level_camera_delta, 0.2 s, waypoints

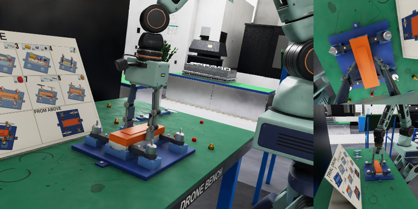R -15 226 727, -1 100 0, -84 0 54, 57. Base. Camera 287, 3 21 98, 99 -13 0

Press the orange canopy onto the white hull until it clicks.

R500500500500500500507 B500500499
